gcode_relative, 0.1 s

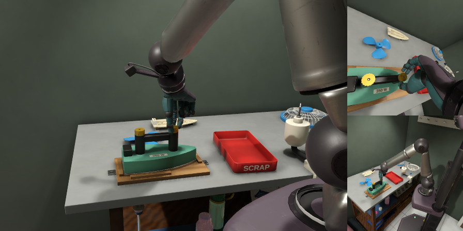R 522 5 127, 0 0 -100, 63 -78 0, 30, tips 15 24 125, 24 69 126, 6 69 125, -10 40 66, -21 39 59. Base. Camera -133 435 426, 79 -52 -32, -54 -84 1

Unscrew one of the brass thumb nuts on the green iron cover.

G91 G1 X-0.3 Y0.0 Z0.7 A0.2 B0.0 C-12.2 S30.3
